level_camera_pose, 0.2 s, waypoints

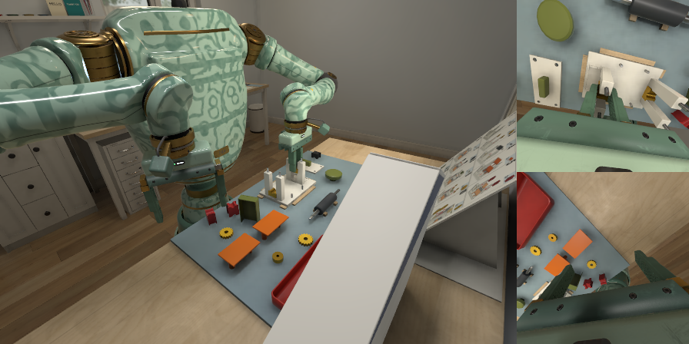R -147 278 377, 1 100 0, -95 1 -31, 110. L 95 371 691, 0 100 0, -67 0 -75, 21. Base. Camera 450, -3 49 87, 100 7 0
R463570344501600500405501469110 L524593423500600500433500425021 B500500500

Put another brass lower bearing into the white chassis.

L524599423501600500433500425000
